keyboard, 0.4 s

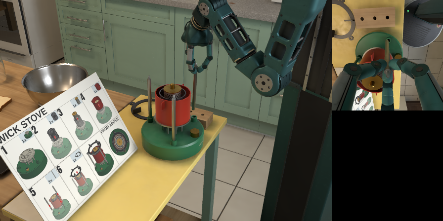R 95 549 1139, -1 100 1, 49 1 -87, 5, tips 0 -11 152, 9 5 152, -9 5 152. Base. Camera 817, 0 53 85, 100 1 0

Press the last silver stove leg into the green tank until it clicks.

> d1 f4 s2 z8
